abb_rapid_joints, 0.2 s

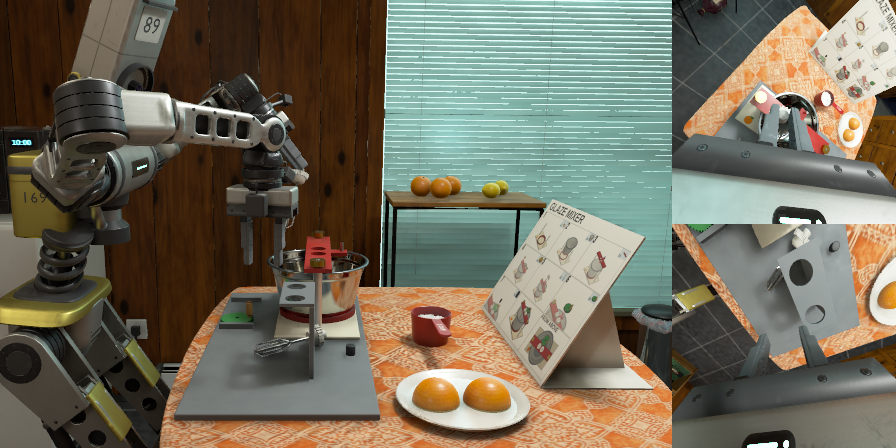R joints 134 58 -126 116 -69 83 151, 383 -261 973, 0 0 -100, 98 -21 0, 42. L joints 127 43 -96 123 -94 87 -70, 433 137 1095, 62 3 -78, 40 -87 28, 14. Torso joints 346. Base. Camera 473 -1291 1227, 3 98 -19, 100 -3 1
T_ROB_R: MoveAbsJ [133.8,57.9,-126.5,115.7,-69.4,83.1,151.2], vmax, fine, tool0;
T_ROB_R: g_MoveTo 41.7;
T_ROB_L: MoveAbsJ [127.2,42.7,-95.6,123.1,-94.5,87.0,-70.4], vmax, fine, tool0;
T_ROB_L: g_MoveTo 14.2;
Set_torso [345.8];
Set_base [0.0,0.0,0.0];

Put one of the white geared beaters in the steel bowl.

T_ROB_R: MoveAbsJ [133.8,58.0,-126.5,115.7,-69.4,83.1,151.2], vmax, fine, tool0;
T_ROB_L: MoveAbsJ [127.7,27.3,-99.1,118.4,-104.1,90.4,-70.9], vmax, fine, tool0;
T_ROB_L: g_MoveTo 0.0;
Set_base [-0.1,0.0,0.0];
